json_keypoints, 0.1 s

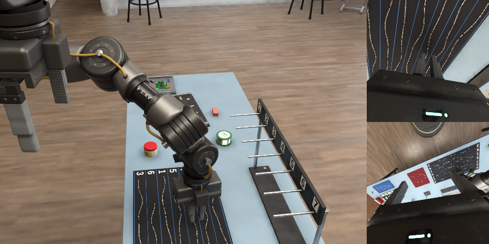R 447 -96 1338, 0 0 -100, 0 100 0, 110. L 655 129 901, 0 0 -100, 95 33 0, 13. Camera 658 -504 1602, -4 83 -55, 100 5 -1
{"right": {"points": [447.5, -95.9, 1458.2, 447.4, -160.8, 1338.1, 447.5, -30.8, 1338.3]}, "left": {"points": [654.9, 128.6, 1020.9, 670.5, 134.0, 900.9, 638.9, 123.1, 900.9]}}

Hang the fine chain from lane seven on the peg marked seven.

{"right": {"points": [447.0, -95.6, 1458.4, 447.0, -160.5, 1338.3, 447.1, -30.5, 1338.4]}, "left": {"points": [654.5, 128.7, 1016.4, 670.5, 134.1, 896.5, 638.9, 123.2, 896.4]}}
